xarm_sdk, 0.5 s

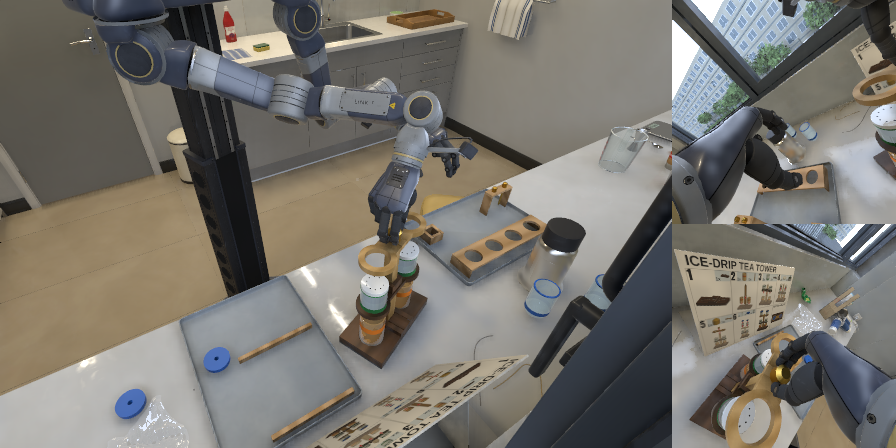R 592 -45 305, 0 0 -100, 16 -99 0, 26, tips 15 25 125, 24 65 126, 6 66 126, -10 43 56, -22 42 50. L 543 201 311, 42 -1 -91, -91 2 -42, 72, tips 15 -3 125, 24 -90 125, 6 -90 125, -10 -40 66, -22 -39 59. Base. Camera 872 -546 800, -51 58 -64, 76 65 -1
right.set_servo_cartesian([592.0, -45.0, 305.4, 179.9, 0.1, 9.2])
right.set_gripper_position(229)
right.move_thumb(15.0, 24.5, 124.8)
right.move_index(23.7, 64.9, 125.7)
right.move_middle(5.7, 65.9, 125.6)
right.move_ring(-9.9, 42.9, 55.8)
right.move_little(-22.0, 42.0, 50.5)
left.set_servo_cartesian([542.6, 201.1, 311.5, -154.9, -0.1, -91.1])
left.set_gripper_position(642)
left.move_thumb(14.5, -2.9, 124.5)
left.move_index(23.8, -90.4, 125.4)
left.move_middle(6.3, -90.3, 125.2)
left.move_ring(-10.3, -39.8, 65.9)
left.move_little(-21.8, -38.9, 59.4)
base.move(0.0, 0.0, 0.0)

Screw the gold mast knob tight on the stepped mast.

right.set_servo_cartesian([590.9, -44.9, 304.7, 180.2, 0.1, 63.0])
right.set_gripper_position(360)
right.move_thumb(14.9, 18.9, 124.7)
right.move_index(23.7, 74.2, 125.7)
right.move_middle(5.8, 73.9, 125.6)
right.move_ring(-9.8, 40.8, 61.5)
right.move_little(-21.6, 39.8, 54.1)
left.set_servo_cartesian([541.8, 201.3, 311.5, -154.8, 0.0, -91.1])
left.set_gripper_position(647)
left.move_thumb(14.6, -2.1, 124.5)
left.move_index(23.8, -90.5, 125.4)
left.move_middle(6.3, -90.5, 125.2)
left.move_ring(-10.3, -39.7, 65.8)
left.move_little(-21.5, -38.8, 59.4)
